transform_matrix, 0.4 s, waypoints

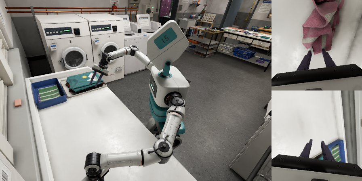R 606 -202 1062, 47 27 -84, 86 6 50, 39. L 519 534 887, 2 3 -100, 69 72 3, 47. Base. Camera 409 855 1731, -13 -81 -57, -99 12 6
right matrix: -0.186 0.864 0.468 0.606 0.961 0.060 0.270 -0.202 0.205 0.500 -0.841 1.062; gripper: 0.039
left matrix: -0.720 0.694 0.024 0.519 0.694 0.719 0.025 0.534 0.000 0.035 -0.999 0.887; gripper: 0.047
base: 0.000 0.000 0.000

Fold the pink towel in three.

right matrix: -0.185 0.864 0.468 0.607 0.961 0.060 0.270 -0.203 0.205 0.500 -0.841 1.061
left matrix: -0.762 0.647 0.020 0.519 0.647 0.762 0.024 0.533 0.000 0.032 -0.999 0.878
